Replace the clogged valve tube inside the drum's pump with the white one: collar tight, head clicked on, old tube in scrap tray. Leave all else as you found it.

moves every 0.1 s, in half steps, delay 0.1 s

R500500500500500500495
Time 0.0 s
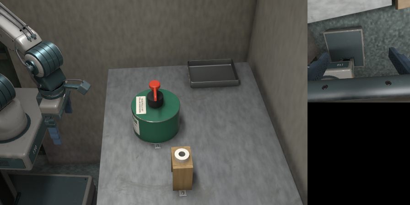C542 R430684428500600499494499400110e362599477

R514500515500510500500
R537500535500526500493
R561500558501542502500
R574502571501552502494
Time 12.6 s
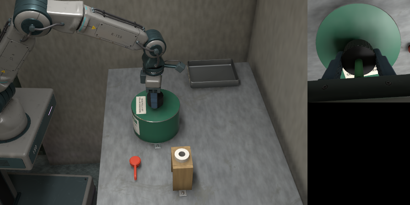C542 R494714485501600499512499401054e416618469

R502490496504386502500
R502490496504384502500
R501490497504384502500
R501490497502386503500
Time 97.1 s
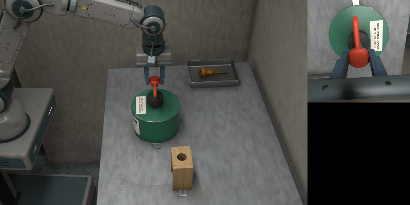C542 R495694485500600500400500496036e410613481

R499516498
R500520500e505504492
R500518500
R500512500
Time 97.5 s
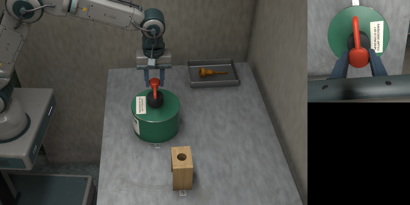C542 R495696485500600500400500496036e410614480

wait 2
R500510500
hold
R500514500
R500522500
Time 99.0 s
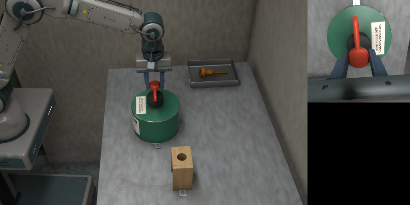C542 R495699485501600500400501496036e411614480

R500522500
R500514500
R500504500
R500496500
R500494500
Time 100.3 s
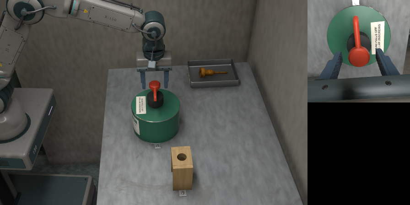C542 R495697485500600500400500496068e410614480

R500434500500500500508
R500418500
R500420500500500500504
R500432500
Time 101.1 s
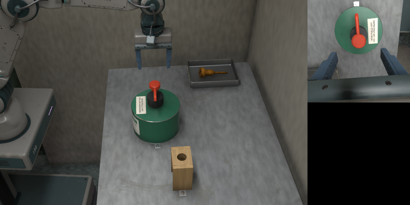C542 R495676485500600500400500496080e407612480

hold
hold
hold
hold
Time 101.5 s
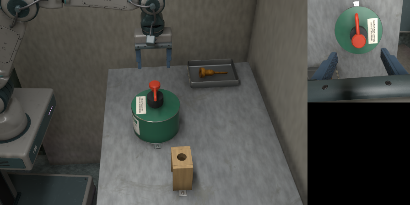C542 R495676485500600500400500496080e407612480

hold
hold
hold
hold
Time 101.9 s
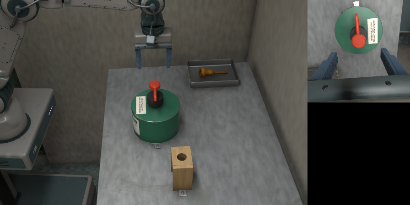C542 R495676485500600500400500496080e407612480

done
